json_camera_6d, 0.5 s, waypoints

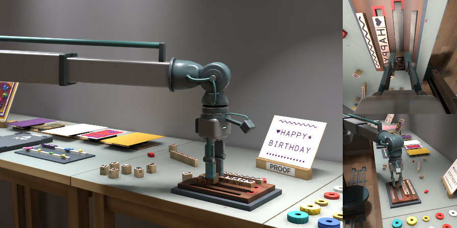R 104 138 1226, 0 99 15, -62 12 -78, 21. Base. Camera 381, 0 -99 -15
{"arm": {"position": [0.104, 0.138, 1.226], "rotation": [0.788, 0.090, -0.609, -0.616, 0.122, -0.778], "gripper": 0.021}, "base": [0.000, 0.000, 0.000]}

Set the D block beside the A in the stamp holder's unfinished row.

{"arm": {"position": [0.104, 0.152, 1.228], "rotation": [0.788, 0.090, -0.609, -0.616, 0.122, -0.778], "gripper": 0.011}, "base": [0.000, 0.000, 0.000]}
